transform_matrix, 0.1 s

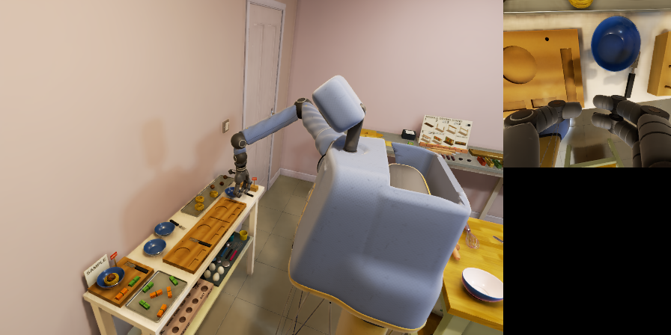R 596 -477 82, -3 -11 -99, -17 -98 11, 15, tips 0 -20 159, 15 18 160, -15 18 160. Base. Camera 74 839 994, 30 -84 -46, -93 -36 5
matrix: 0.985 -0.172 -0.031 0.596 -0.174 -0.979 -0.105 -0.477 -0.012 0.109 -0.994 0.082; gripper: 0.015; thumb: 0.000 -0.020 0.159; index: 0.015 0.018 0.160; middle: -0.015 0.018 0.160
base: 0.000 0.000 0.000

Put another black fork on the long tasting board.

matrix: 0.980 -0.194 -0.033 0.592 -0.196 -0.972 -0.130 -0.541 -0.006 0.134 -0.991 0.079; middle: -0.015 0.018 0.159
